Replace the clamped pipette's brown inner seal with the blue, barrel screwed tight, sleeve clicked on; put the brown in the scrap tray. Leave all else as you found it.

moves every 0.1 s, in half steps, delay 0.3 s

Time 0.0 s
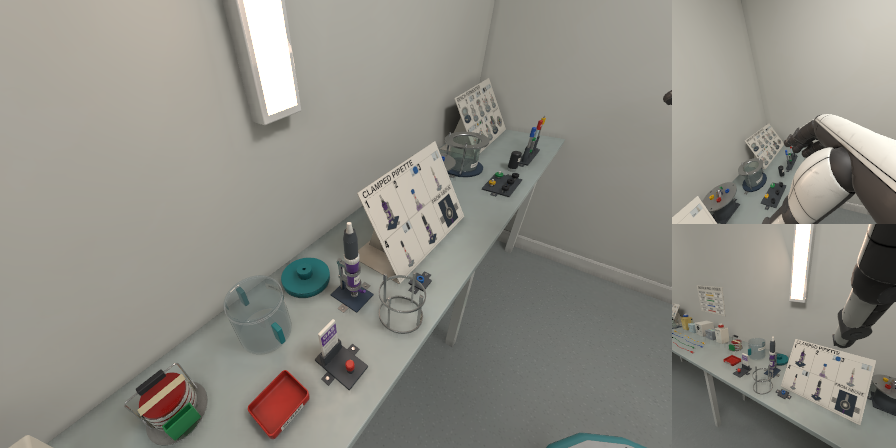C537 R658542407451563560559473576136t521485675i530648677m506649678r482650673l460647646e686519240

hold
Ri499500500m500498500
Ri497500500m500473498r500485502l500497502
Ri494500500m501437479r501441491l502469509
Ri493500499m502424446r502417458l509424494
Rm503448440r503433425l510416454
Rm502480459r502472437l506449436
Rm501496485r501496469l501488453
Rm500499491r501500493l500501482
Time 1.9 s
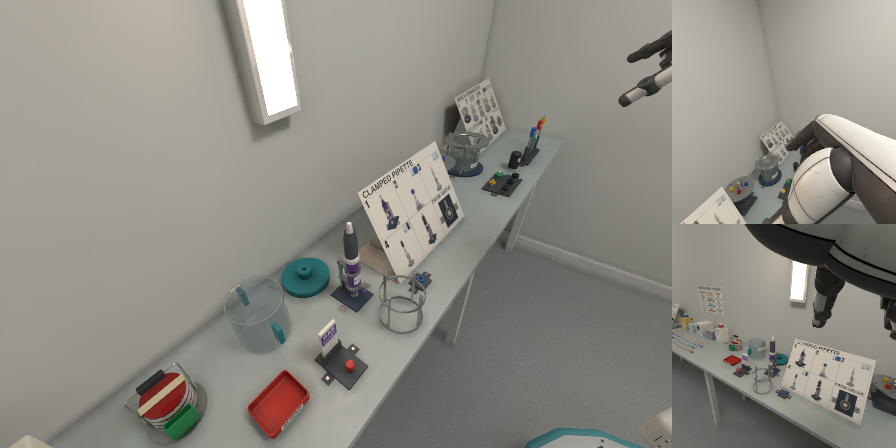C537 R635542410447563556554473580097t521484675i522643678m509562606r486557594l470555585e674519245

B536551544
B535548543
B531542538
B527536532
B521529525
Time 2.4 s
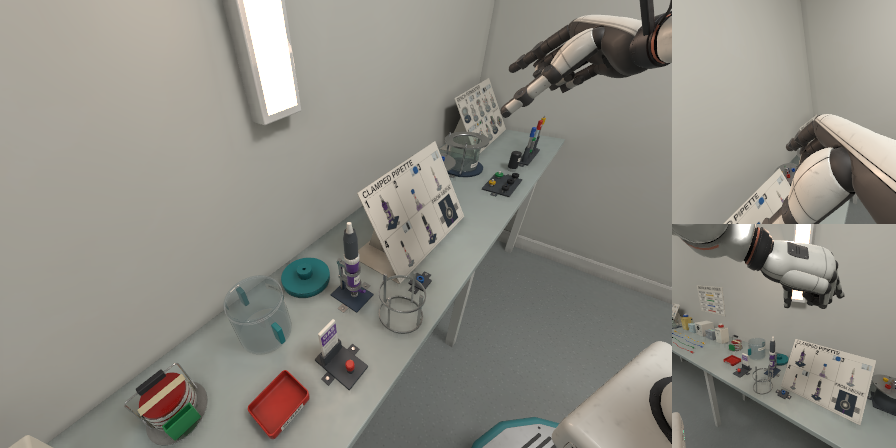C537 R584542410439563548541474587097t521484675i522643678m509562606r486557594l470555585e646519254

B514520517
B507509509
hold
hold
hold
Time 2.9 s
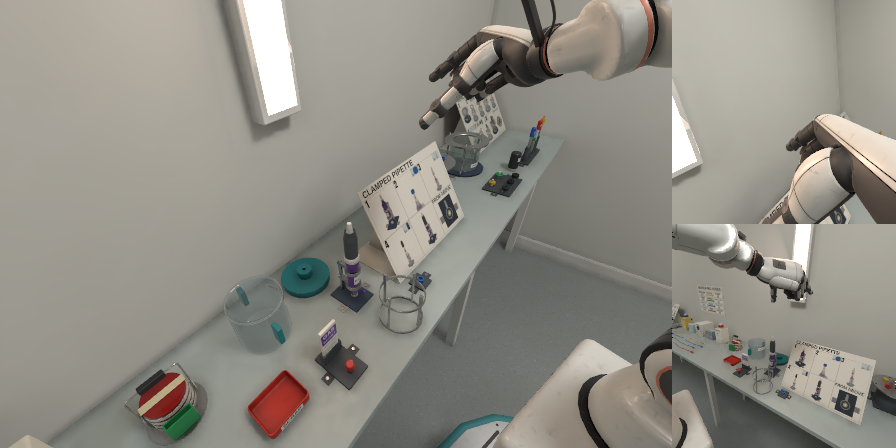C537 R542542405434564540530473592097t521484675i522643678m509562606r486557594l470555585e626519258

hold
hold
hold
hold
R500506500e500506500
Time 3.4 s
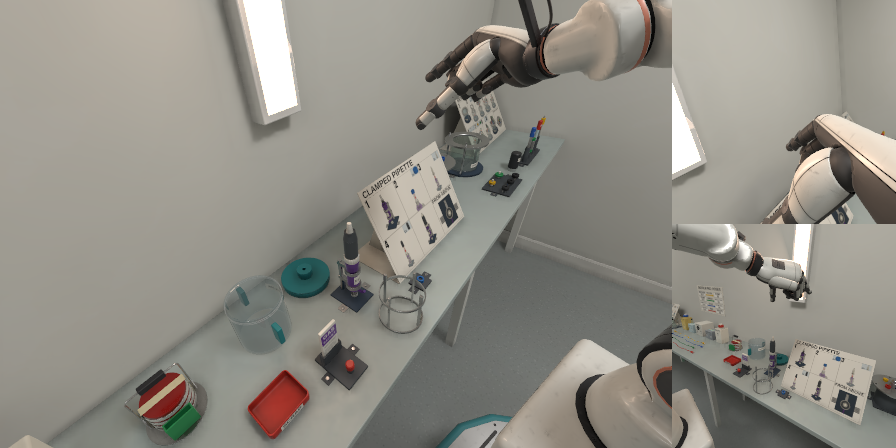C537 R541542405434563540529473592097t521484675i522643678m509562606r486557594l470555585e626519258

R500518500e500518500
R502528500e500528500
R502526502e500528500
hold
hold
hold
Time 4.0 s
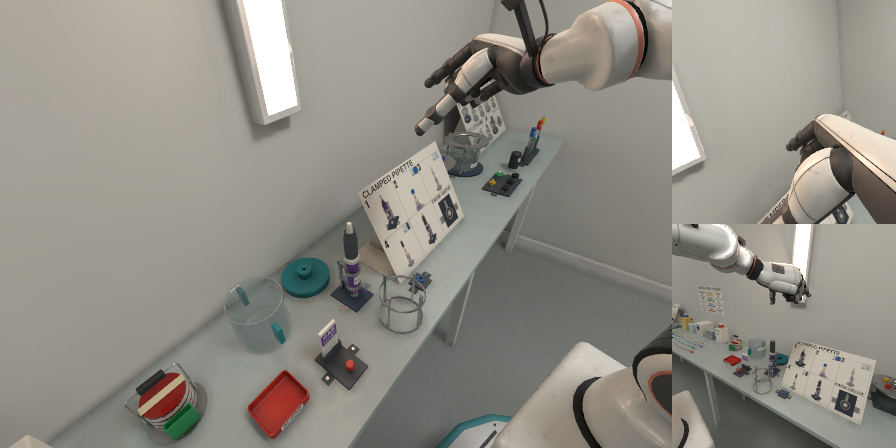C537 R541546405434563539529473592097t521484675i522643678m509562606r486557594l470555585e626523258

hold
R484512495496496498500t500502501i499500500
R466524491492490498500t500507501i500494500
R448536488486486495500t500511501i500490500
R438544486484484493500t500513501i500489500
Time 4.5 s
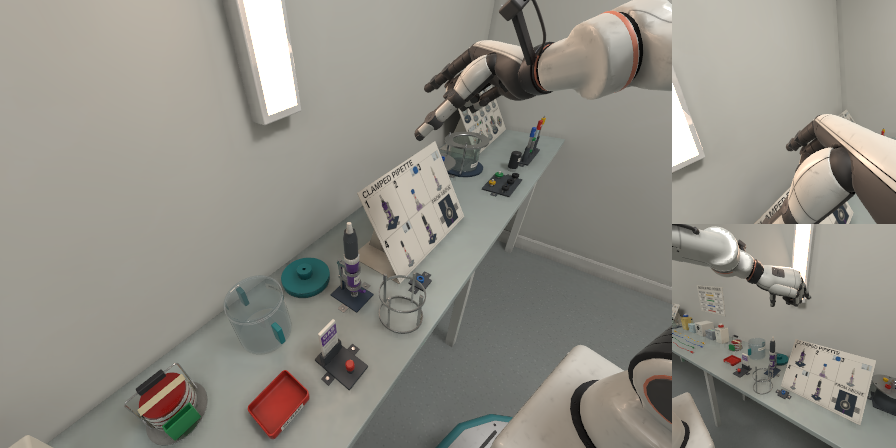C537 R541547405434564539529473592097t521484675i522643678m509562606r486557594l470555585e626525258

R429552483480480493500i500490500
R423554483480478493500i500489500
R423552483480478493500t500504498i500490499
R429550481480480493500t500509500i500490500
R439544484484482495500t500511500i500488500
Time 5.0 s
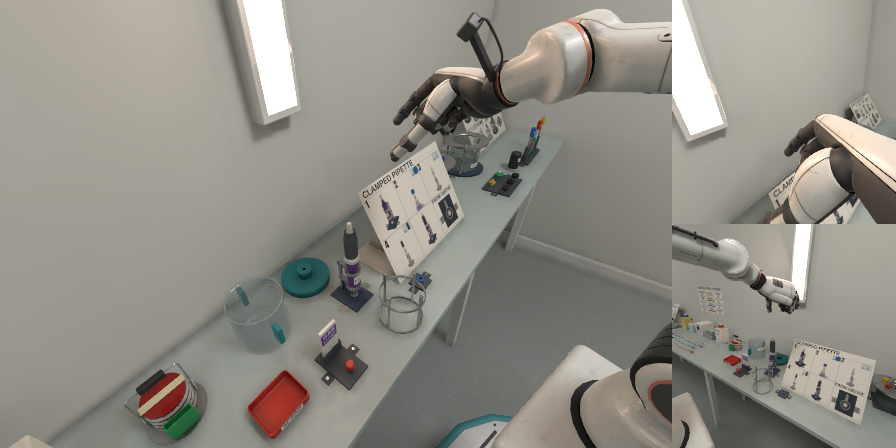C537 R525560400433572520514486598073t522500678i521627678m509562606r486557594l470555585e625520267

R454532488488486498500t500512500i500488500
R474518493t500510500i500495500
Rt500510500i500497500
Rt500510500
Rt500510499i501487498m500500498r500500498l500500499
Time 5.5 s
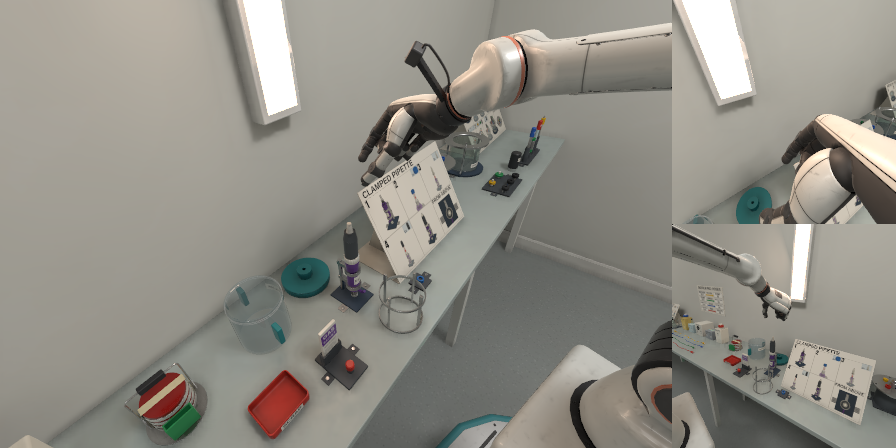C537 R509572395436577499498500600050t522514677i522609678m509562606r486557594l470555585e618516280

Rt499500500i500499500m500501500r500500499l501500500
Rt500501500i500501500r500500501l501500500
R504498500i499506501m500500501r500500501
hold
Rt500501500
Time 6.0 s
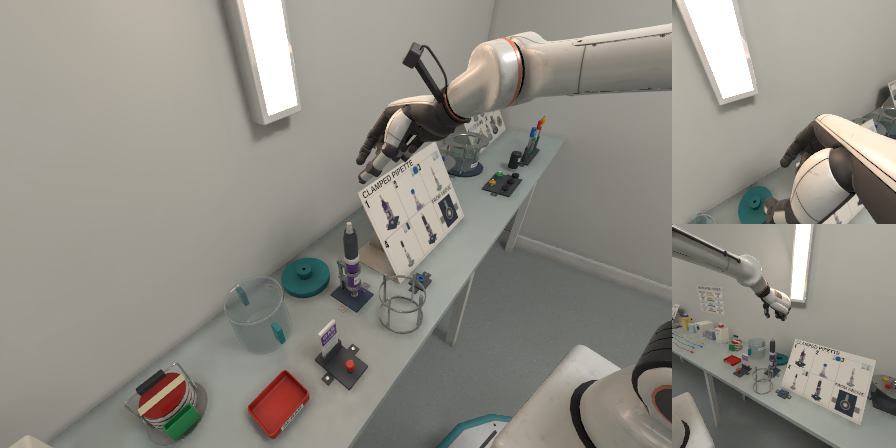C537 R509572394436577499498500600037t521524677i522604678m509562605r486557593l470555584e617516281

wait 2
R502502500
R502512500e498514502
R502526500e498528502
R500538500e498538502
R500544500e498540502
R502550500e498542502
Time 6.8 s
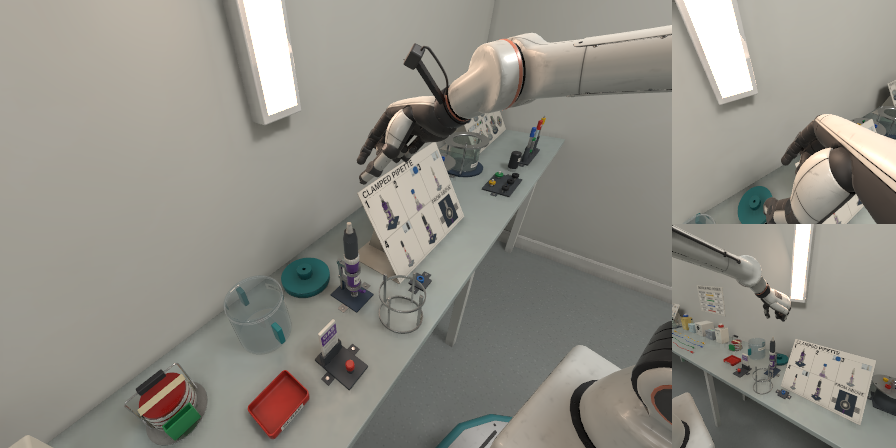C537 R509573394436577499498500600037t522526677i521607678m509562605r486557594l470555585e617517281

R502546500e500542500
R502540500e500542500
R502538500e500542500
R502538500e500542500
R500536500e500540500
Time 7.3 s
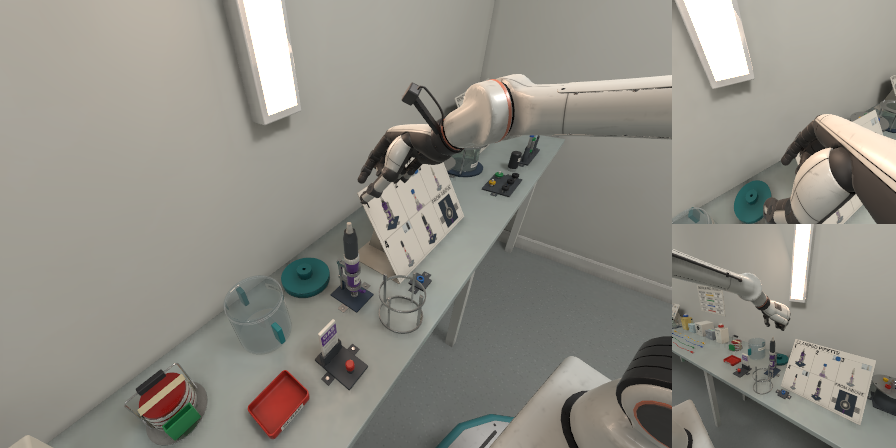C537 R509584394436577499498500600037t521526677i521607678m509562605r486557594l470555585e617527281

R500540498e500540500
R502538498e500540500
R502538500e500540500
R502540500e498540502
R500538500e498540502
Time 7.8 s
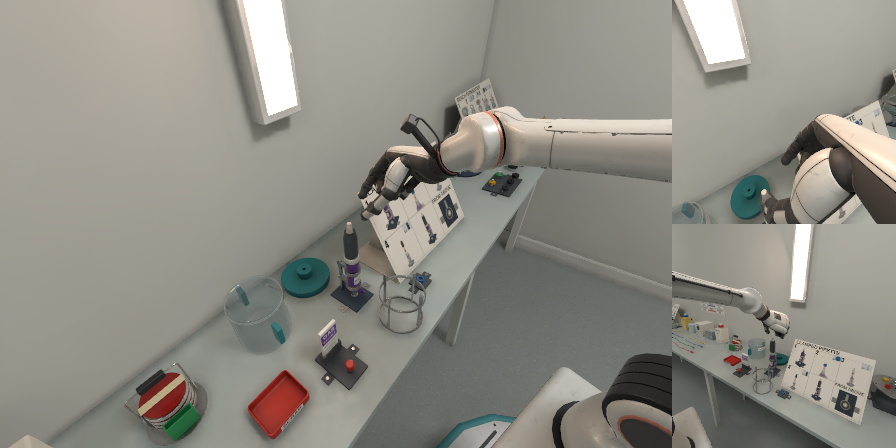C537 R509596394436577499498500600037t521526677i521607678m509562605r486557594l470555585e617539281

R502526500e500540500
R502514500e500528500
hold
hold
hold
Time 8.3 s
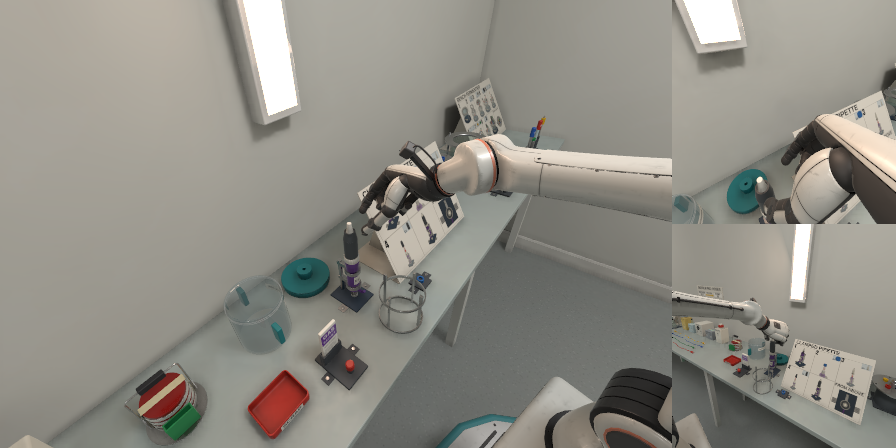C537 R509606394436577499498500600037t521526677i521607678m509562605r486557594l470555585e617549281

hold
R500504500t500501500i500499500
R490518498t500502500i500498500
R478536495t501512498i501488498m500500498r500500498l500500498
R468552493t500502500i500498500m500501500r500501500l499500500
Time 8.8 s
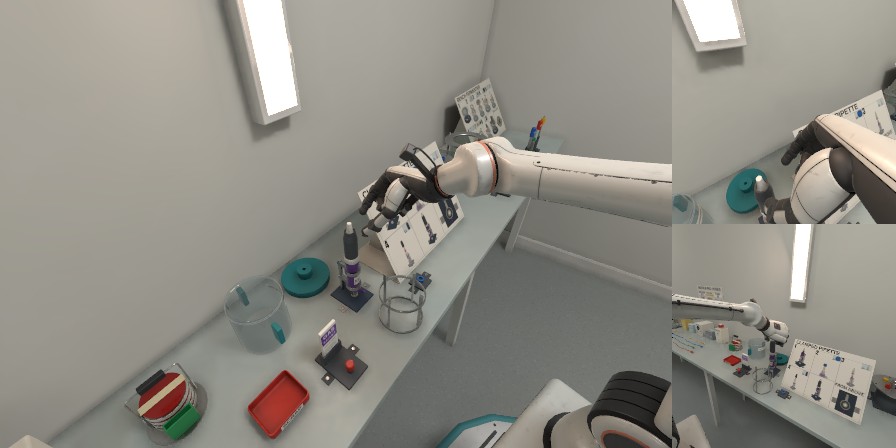C537 R509606394436577499498500600037t521526677i521607678m509562605r486557594l470555585e617551281

R466558493500498500500t500509499i500491499m500500499r500500499l500500499
R470552493t499497501i499503501m500500501r500500501l500500501
R480534495m500500501l501500501
R490518496
Rt500498500
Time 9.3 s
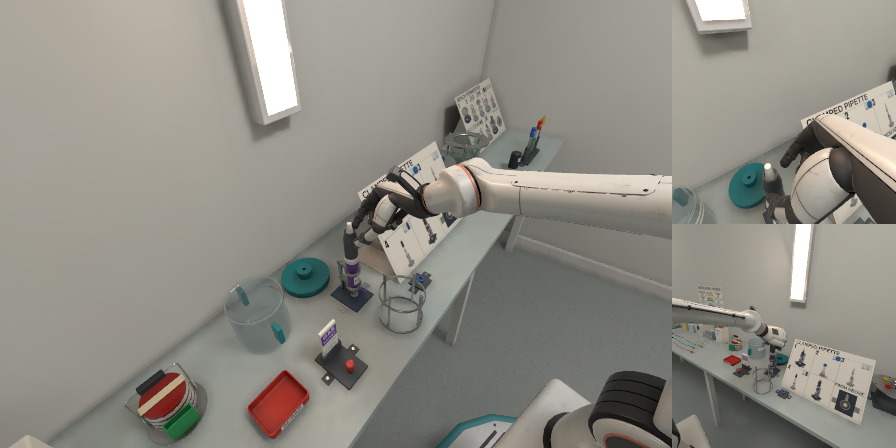C537 R503617393436577498497500600027t522533676i522601678m509562604r486557593l469555584e615550285

hold
hold
Rt500503500i500496500
Rt500505500i500494500
Rt500505500i500494500
Rt500504500i500494500
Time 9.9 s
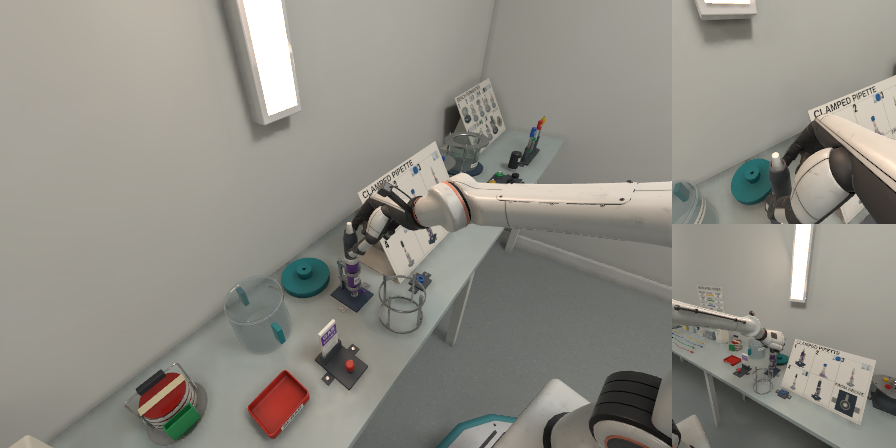C537 R500622392436577498497500600031t521530677i521603678m509562605r486557594l470555585e614549287

Rt500504500i500494500
Rt500504500i500494499
Rt500504500i500497499
Rt500504500i500499499
Rt500504500
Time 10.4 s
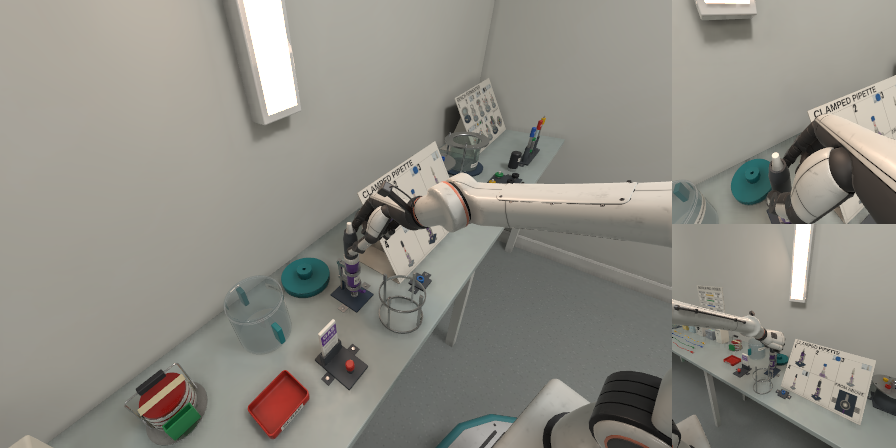C537 R500622392436577498497500600021t521536677i522595679m509562605r486557594l470555585e614549287

Rt501509498i501490498m500500499r500500499l500500499
Rt502528491i504470490m500500496r500501496l500501497
Rt505546480i508453479m500499495r500500496l501500496
R502496500t506550477i510449475m500500495r500500496l501501496
R502488500t506551477i510449475m500500495r500500496l501501496
R502474502m500500496r500500496l501501497
R502458502500500500500t506549477m500500496r500501496l500501497
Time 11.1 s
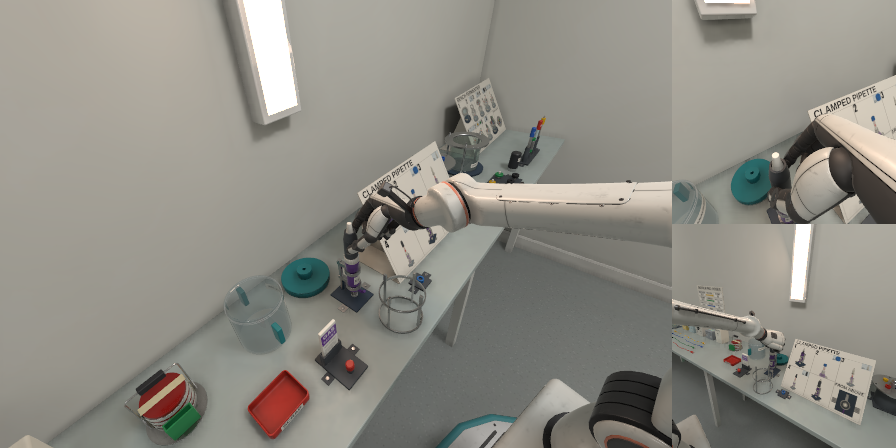C537 R500622392436577498497500600013t522542676i522592678m509562602r486557590l470556582e614549287

R502450502m500500496r500501496l500501497
R502432502m500500496r500501496l500501497
R502414502m500500496r499501496l500501497
R502406502
R504412502i511447474m500501497r499502498l500501498
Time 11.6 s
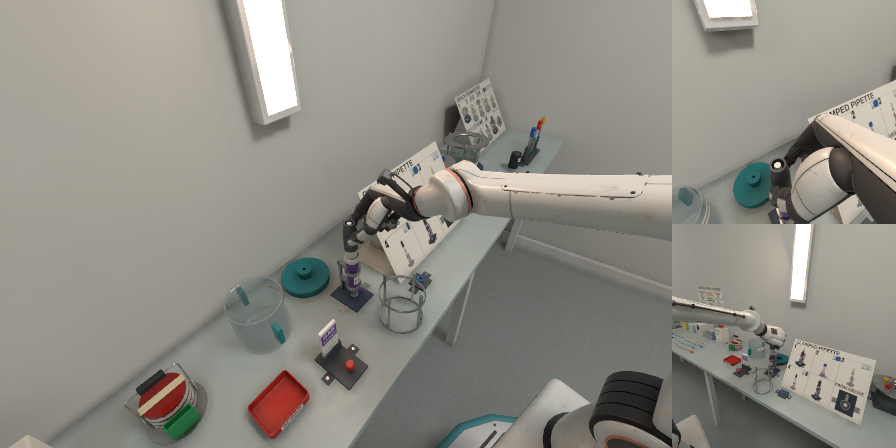C537 R500616392436577498497500600012t522544676i521593678m509562595r486558585l470558577e615550286

R516434507
R531458515500500500500
R555484528500502500500
R575502537500504502500
R585522539500504502500
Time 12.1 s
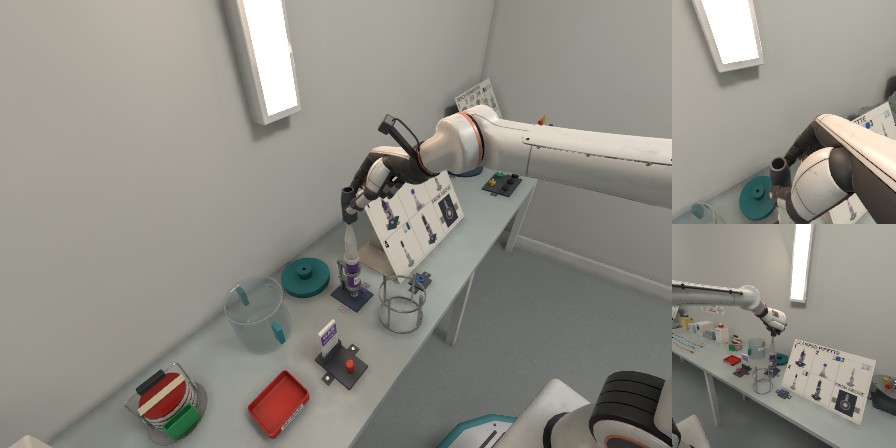C537 R501593393436577499498500600012t522545676i521594678m509563589r486560580l469559573e616550285

R589532541500504500500
R588540543500506500500
R588540543500506500500t505547478m500501500r500501499
R585542541500506498500
R585546539500506498500
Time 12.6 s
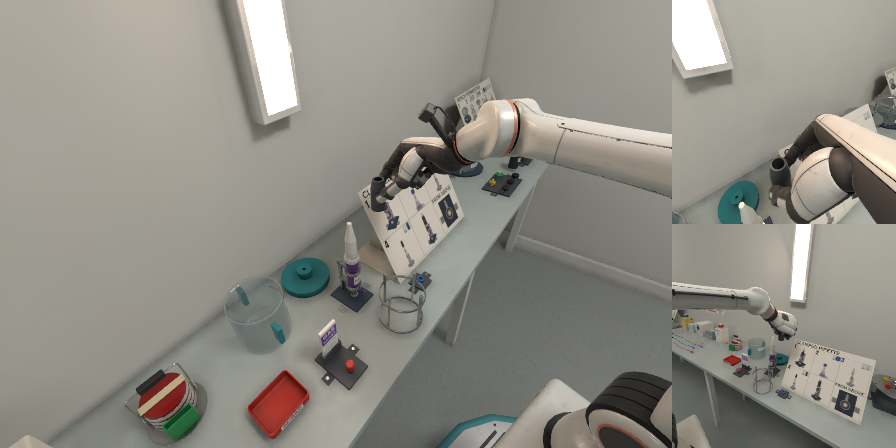C537 R520594403436576500500500600012t522545676i521594678m509563589r485560580l469559572e615551279

R577560535500506498500
R565572530
R559584530500504498500
R557582528502506498500
R559584526502506498500
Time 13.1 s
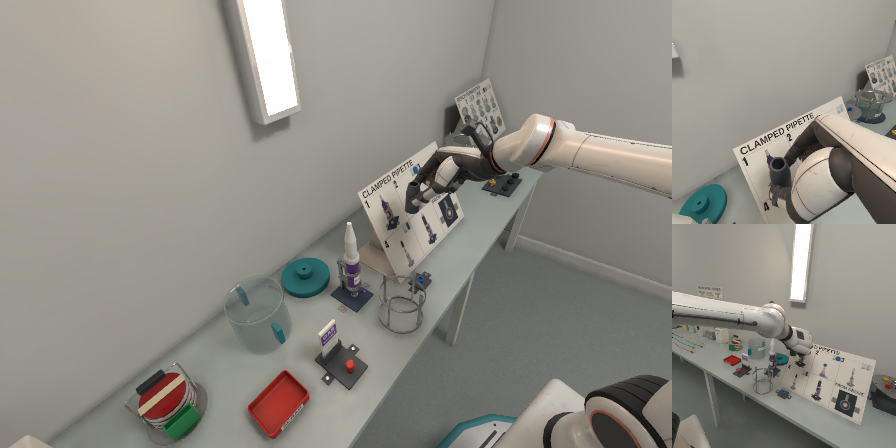C537 R542607414435576503505501600013t521545676i521594678m509564589r486561579l469559572e610550279

R559584526500506500500
R557582526
R557582526500504498500
R555584526500506498500
R549584524
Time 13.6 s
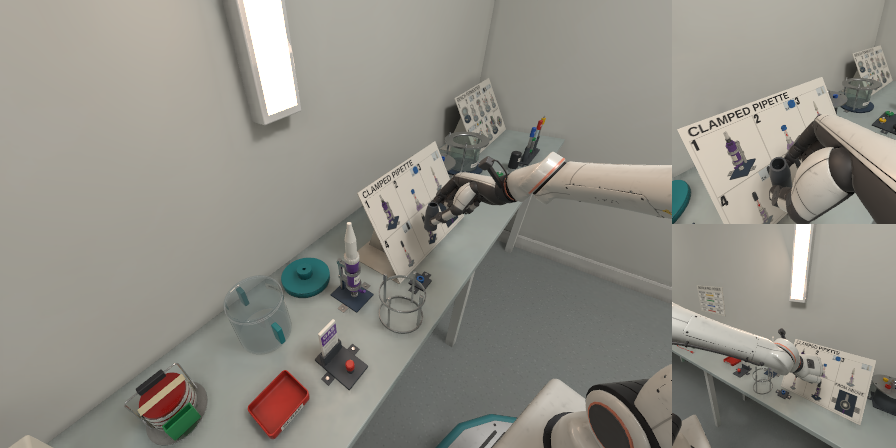C537 R558630422436576505508500600013t521545676i521594678m509564589r486561579l469559572e607549289

R532584513502504498500
R516578505
R504560500
R500542498
R498528498
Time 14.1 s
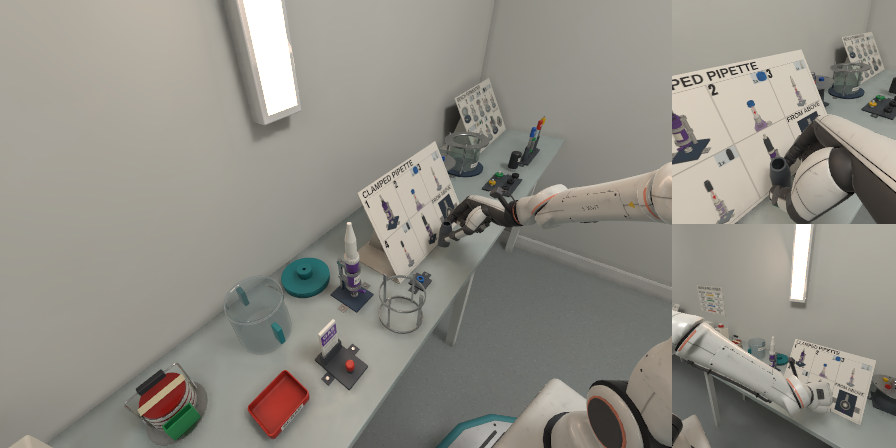C537 R571653429436576507511501599013t521545676i521594678m509564589r486561579l469559572e607549306

R498518498
R500510500
R500506498
hold
hold
